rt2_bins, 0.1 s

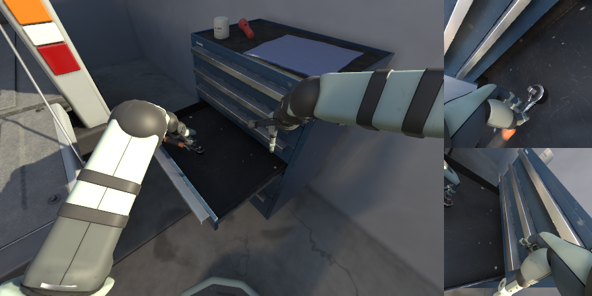R 551 -91 257, 0 0 -100, 100 0 0, 81, tips 13 -10 103, 18 89 104, 3 90 105, -11 90 102. L 636 205 85, -11 5 -99, -93 34 12, 9, tips 13 -32 105, 17 -54 107, 3 -54 107, -11 -55 103. Camera 134 10 641, 68 8 -73, 12 -99 0

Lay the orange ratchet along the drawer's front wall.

0 128 128 128 128 128 128 0 128 128 128 128 128 128 128 128 128 128 128 128 122 128 128 132 132 115 255 128 128 128 128 128 128 128 128 128 128 128 128
